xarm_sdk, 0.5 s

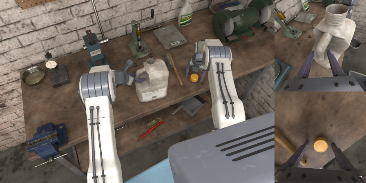R 760 -489 12, 0 0 -100, -82 -57 0, 80. L 822 -156 163, 27 -67 -69, -93 -38 0, 45. Camera 212 100 991, 53 -21 -82, -46 -89 -7
right.set_servo_cartesian([760.0, -489.2, 12.4, -180.0, 0.2, -55.0])
right.set_gripper_position(846)
left.set_servo_cartesian([821.7, -156.5, 163.1, 179.9, -46.1, -67.8])
left.set_gripper_position(480)

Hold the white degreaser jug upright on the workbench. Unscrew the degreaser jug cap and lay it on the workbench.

right.set_servo_cartesian([760.1, -489.3, 84.8, -179.9, 0.0, -55.1])
right.set_gripper_position(850)
left.set_servo_cartesian([802.2, -109.0, 212.8, 179.9, -46.1, -67.8])
